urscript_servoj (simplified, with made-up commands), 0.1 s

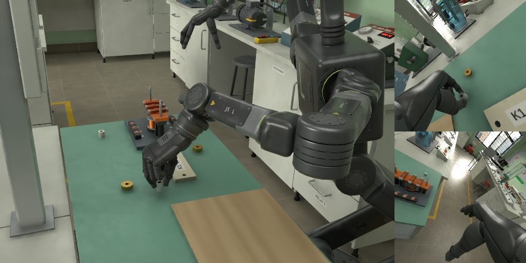R joints 13 124 23 126 105 -62 49, 414 -285 219, 0 0 -100, 100 0 0, 96, tips 15 -12 123, 21 106 124, 4 106 125, -13 107 122, -28 104 102. L joints 111 65 -101 120 57 -77 79, 513 298 32, 0 0 -100, -94 -33 0, 3, tips 15 -34 124, 16 -60 125, 7 -44 69, -10 -40 61, -21 -39 55. Torso joints 170. Base. Camera 436 1139 556, -1 -91 -42, -100 0 2
right: servoj([0.2258, 2.1673, 0.4041, 2.1909, 1.8358, -1.0762, 0.8486])
right: rq_move(0)
right: set_thumb([0.015, -0.012, 0.123])
right: set_index([0.021, 0.106, 0.124])
right: set_middle([0.004, 0.106, 0.125])
right: set_ring([-0.013, 0.107, 0.122])
right: set_little([-0.028, 0.104, 0.102])
left: servoj([1.9435, 1.1353, -1.7671, 2.0925, 0.9961, -1.3468, 1.3777])
left: rq_move(246)
left: set_thumb([0.015, -0.034, 0.124])
left: set_index([0.016, -0.060, 0.125])
left: set_middle([0.007, -0.044, 0.069])
left: set_ring([-0.010, -0.040, 0.061])
left: set_little([-0.021, -0.039, 0.055])
set_torso([0.170])
set_base([0.000, 0.000, 0.0000])

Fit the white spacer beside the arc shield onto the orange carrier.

right: servoj([0.2183, 2.1668, 0.4002, 2.1933, 1.8289, -1.0700, 0.8520])
left: servoj([2.0072, 1.0453, -1.7662, 2.0880, 1.0570, -1.4115, 1.4297])
left: rq_move(255)
left: set_thumb([0.016, -0.046, 0.120])
left: set_index([0.017, -0.048, 0.121])
left: set_middle([0.007, -0.044, 0.067])
left: set_ring([-0.010, -0.040, 0.059])
left: set_little([-0.021, -0.039, 0.053])
set_torso([0.172])
set_base([0.000, 0.000, -0.0003])
